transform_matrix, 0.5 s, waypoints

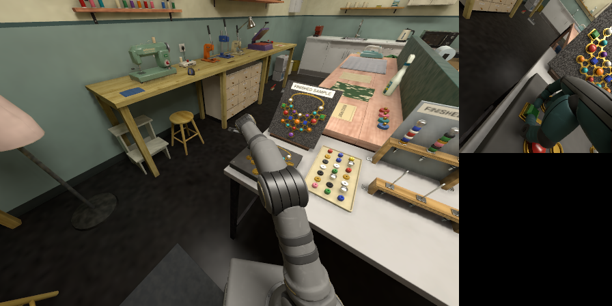R 634 137 35, 1 1 -100, 86 -51 1, 7, tips 15 25 90, 15 51 92, 5 38 53. Base. Head 8 42. Camera 36 170 529, 73 10 -67, 14 -99 0
matrix: 0.512 0.859 0.012 0.634 0.859 -0.513 0.007 0.137 0.012 0.007 -1.000 0.035; gripper: 0.007; thumb: 0.015 0.025 0.090; index: 0.015 0.051 0.092; middle: 0.005 0.038 0.053
base: 0.000 0.000 0.000
head: 0.140 0.731

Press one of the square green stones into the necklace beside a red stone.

matrix: 0.513 0.858 0.000 0.634 0.858 -0.513 0.003 0.138 0.003 -0.002 -1.000 0.037; gripper: 0.008; thumb: 0.015 0.024 0.090; index: 0.015 0.051 0.093
